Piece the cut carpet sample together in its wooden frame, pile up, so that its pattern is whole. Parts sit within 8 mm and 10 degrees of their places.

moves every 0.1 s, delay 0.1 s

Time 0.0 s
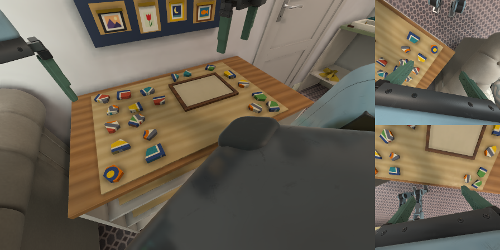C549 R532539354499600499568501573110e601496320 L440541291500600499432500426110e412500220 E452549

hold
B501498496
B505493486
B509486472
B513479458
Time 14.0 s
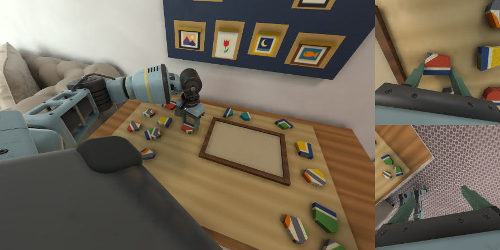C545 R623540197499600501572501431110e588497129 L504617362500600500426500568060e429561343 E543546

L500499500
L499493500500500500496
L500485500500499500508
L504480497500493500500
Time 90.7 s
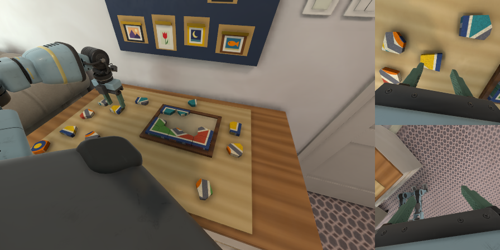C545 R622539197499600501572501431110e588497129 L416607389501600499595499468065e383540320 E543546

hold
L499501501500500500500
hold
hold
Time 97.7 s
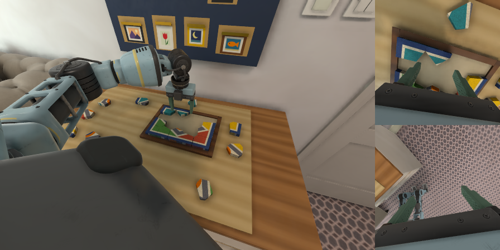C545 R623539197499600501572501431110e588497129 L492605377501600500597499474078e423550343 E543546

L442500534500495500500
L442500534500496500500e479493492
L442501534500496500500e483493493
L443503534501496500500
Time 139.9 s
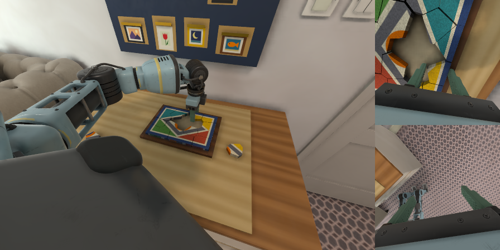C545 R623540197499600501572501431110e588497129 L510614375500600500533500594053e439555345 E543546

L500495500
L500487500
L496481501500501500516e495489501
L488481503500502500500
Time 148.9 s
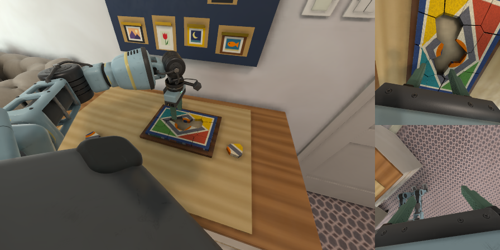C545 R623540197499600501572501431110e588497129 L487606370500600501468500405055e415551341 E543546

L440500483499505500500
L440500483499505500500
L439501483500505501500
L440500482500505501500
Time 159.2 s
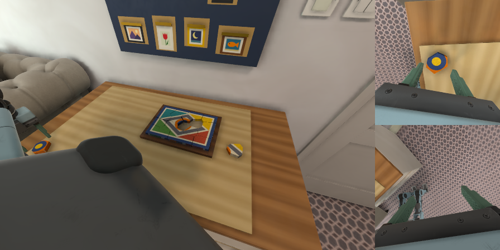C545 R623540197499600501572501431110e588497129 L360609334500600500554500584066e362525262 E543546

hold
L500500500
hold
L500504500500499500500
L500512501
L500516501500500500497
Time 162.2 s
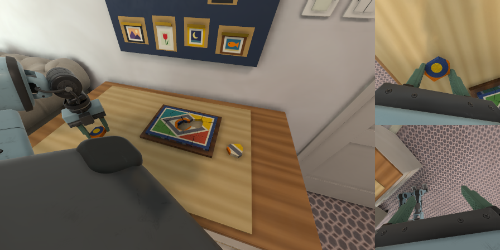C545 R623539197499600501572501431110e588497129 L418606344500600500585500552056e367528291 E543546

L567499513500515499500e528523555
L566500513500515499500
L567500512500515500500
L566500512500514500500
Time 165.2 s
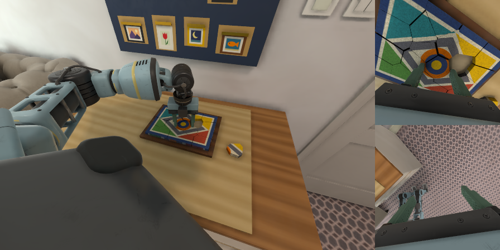C545 R623539197499600501572501431110e588497129 L498611358500600500600500494061e422554342 E543546

L500495500
L499487500
L503484498500501500508
L509488494
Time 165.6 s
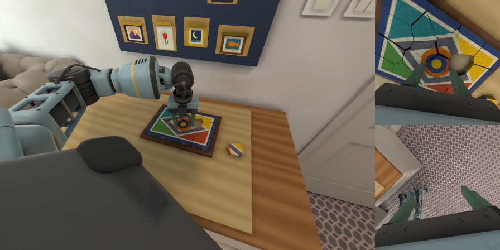C545 R623539197499600501572501431110e588497129 L498609358500600500600500494061e422554342 E543546

L518494489500503501500
L528498484500505500500
L538500478500506500500
L543500474500507500500
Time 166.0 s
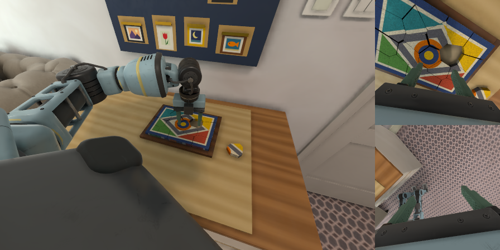C545 R623539197499600501572501431110e588497129 L507605352500600500599500489069e432555345 E543546

L547500472500508500500
L548500472500508500500e548503500
L549501472500508500500e548500498
L547503473500507500500
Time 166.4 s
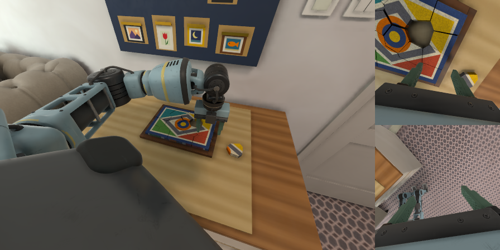C546 R623539197499600501572501431110e588497129 L524606342500600500598500478069e448557345 E543546

L542505475500507500500
L534506480500506500500
L523507486500504499500
L513507492
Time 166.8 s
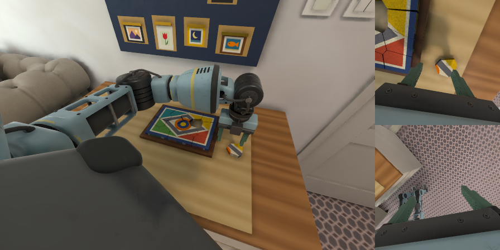C545 R623539197499600501572501431110e588497129 L542607331499600500595501469069e466557342 E543546

L506504497
hold
L501500500500501500500
L500500500
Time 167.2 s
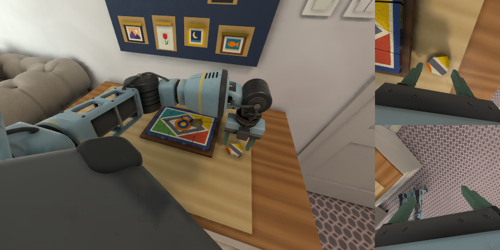C545 R623539197499600501572501431110e588497129 L546609329500600500595500467069e470559341 E543546

hold
L499504500
L500512500
L500517500500500500497
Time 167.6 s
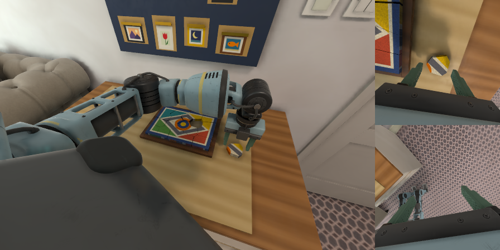C545 R623539197499600501572501431110e588497129 L546610329500600500594500466069e470560341 E543546

L500516500500500500496
L500511500
L500506500
L500502500500500500497
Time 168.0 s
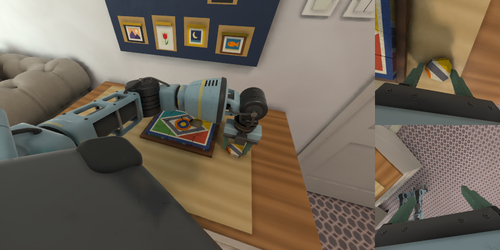C545 R623539197499600501572501431110e588497129 L546616329500600500594500466065e469562340 E543546

hold
L500500500500500500497
hold
L500499500500500500497
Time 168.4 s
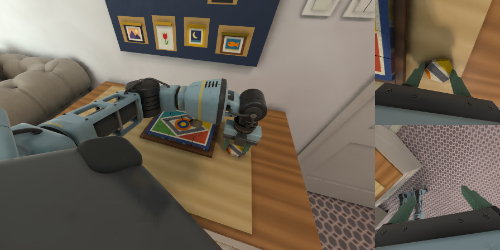C545 R623539197499600501572501431110e588497129 L546617329500600500594500466059e469562340 E543546

hold
L500496500
L500489500
L497482503
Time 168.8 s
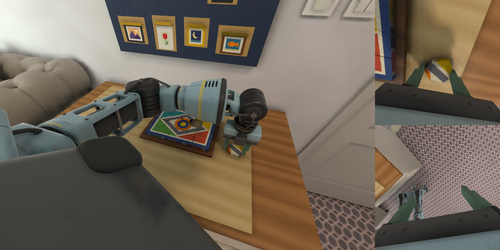C545 R623539197499600501572501431110e588497129 L546616329500600500594500466058e469562340 E543546

L492480508
L483482516
L474488524
L465494533
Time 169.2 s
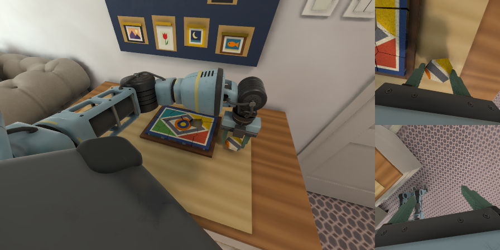C545 R623539197499600501572501431110e588497129 L542608332500600500594500466058e466558342 E543546

L459498538
L456500541500499500500
L455502541
L461503536e466493501
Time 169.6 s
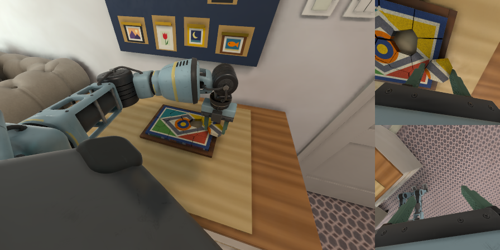C545 R623539197499600501572501431110e588497129 L523607350500600500594500467058e444556345 E543546

L469504530
L478504521
L488504512
L494502506501499501500
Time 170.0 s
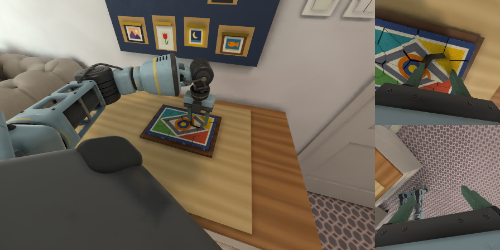C545 R623539197499600501572501431110e588497129 L512608361500600500594500467058e436555345 E543546

hold
L500500500500500500500
hold
hold
L500504499
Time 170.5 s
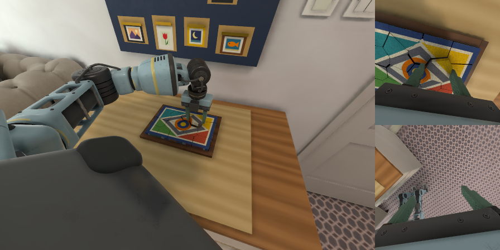C545 R623539197499600501572501431110e588497129 L511609363500600500595500468058e435555345 E543546

L500507499
L500506500
L500503500
L500502500
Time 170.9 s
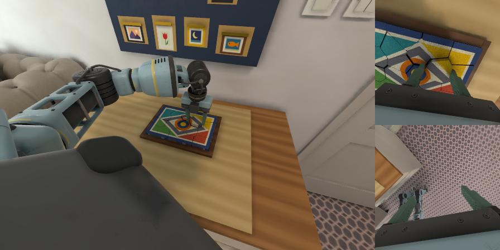C545 R623539197499600501572501431110e588497129 L510611362500600500595500468058e435556345 E543546

L500502500
L500501500
hold
hold
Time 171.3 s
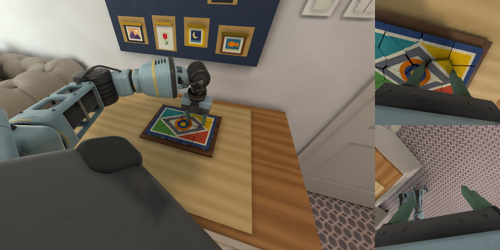C545 R623539197499600501572501431110e588497129 L510611362500600500595500468058e435556345 E543546

L500500500500500500505
hold
hold
hold
L500495500
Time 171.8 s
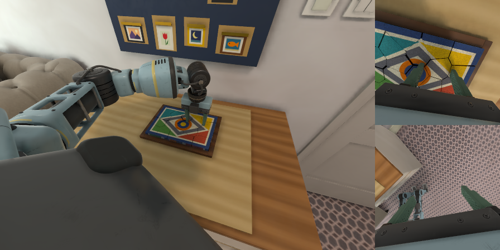C545 R623539197499600501572501431110e588497129 L510611362500600500595500468063e435556345 E543546

L500487500
L499476500500500500540
L496467499500500500540
L492459500500500500540
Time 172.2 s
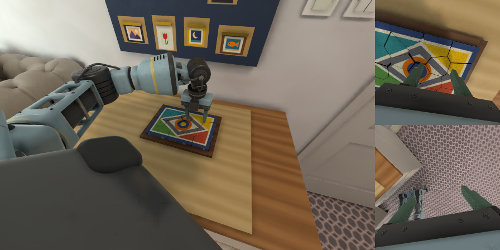C545 R623539197499600501572501431110e588497129 L510606362500600500595500468070e435554345 E543546

L487455500
L484458500
L485465500
L488474501
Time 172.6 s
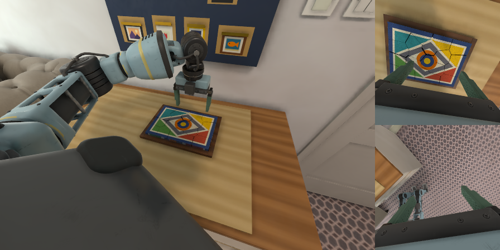C545 R623539197499600501572501431110e588497129 L505586363500600500595500468110e431546345 E543546

L492483500
L496490500
hold
L500499500
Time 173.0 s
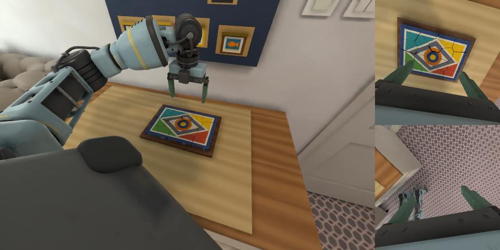C545 R623539197499600501572501431110e588497129 L502580363500600500595500468110e429545345 E543546

hold
hold
hold
hold
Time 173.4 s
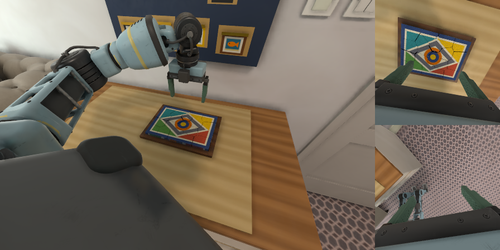C545 R623539197499600501572501431110e588497129 L502579363500600500595500468110e429545345 E543546

hold
hold
hold
hold
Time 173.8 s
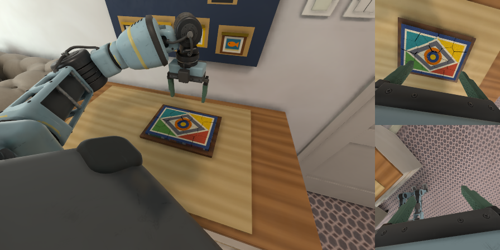C545 R623539197499600501572501431110e588497129 L502579363500600500595500468110e429545345 E543546

done
